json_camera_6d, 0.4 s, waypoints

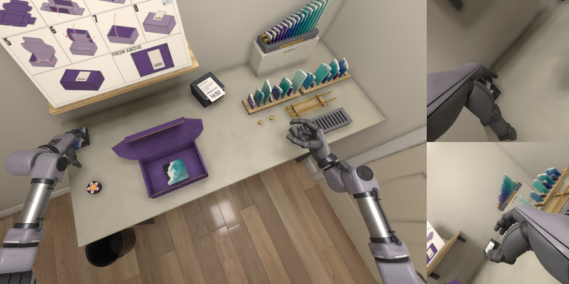R 274 -42 672, -93 -35 13, 38 -86 34, 44, tips 15 17 124, 23 76 126, 5 76 125, -11 40 66, -27 38 59. L -528 33 784, 1 36 93, 8 93 -36, 96, tips 15 17 120, 27 -111 122, 5 -111 123, -17 -111 119, -40 -105 101. Base. Head 0 69. Camera 1661, 0 -36 -93
{"right": {"position": [0.274, -0.042, 0.672], "rotation": [0.004, -0.365, -0.931, 0.379, -0.861, 0.339], "gripper": 0.044, "thumb": [0.015, 0.017, 0.124], "index": [0.023, 0.076, 0.126], "middle": [0.005, 0.076, 0.125], "ring": [-0.011, 0.040, 0.066], "little": [-0.027, 0.038, 0.059]}, "left": {"position": [-0.528, 0.033, 0.784], "rotation": [0.997, -0.079, 0.024, 0.082, 0.929, -0.362], "gripper": 0.096, "thumb": [0.015, 0.017, 0.120], "index": [0.027, -0.111, 0.122], "middle": [0.005, -0.111, 0.123], "ring": [-0.017, -0.111, 0.119], "little": [-0.040, -0.105, 0.101]}, "base": [0.000, 0.000, 0.000], "head": [-0.001, 1.201]}

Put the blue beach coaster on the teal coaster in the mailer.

{"right": {"position": [0.274, -0.042, 0.672], "rotation": [0.004, -0.365, -0.931, 0.377, -0.862, 0.339], "gripper": 0.044, "thumb": [0.015, 0.017, 0.124], "index": [0.023, 0.077, 0.126], "middle": [0.005, 0.077, 0.126], "ring": [-0.011, 0.040, 0.066], "little": [-0.027, 0.038, 0.059]}, "left": {"position": [-0.603, -0.038, 0.805], "rotation": [0.925, -0.354, 0.140, 0.381, 0.863, -0.332], "gripper": 0.096, "thumb": [0.015, 0.017, 0.120], "index": [0.026, -0.111, 0.122], "middle": [0.005, -0.111, 0.123], "ring": [-0.017, -0.111, 0.119], "little": [-0.041, -0.107, 0.101]}, "base": [0.000, 0.000, 0.000], "head": [0.000, 1.201]}
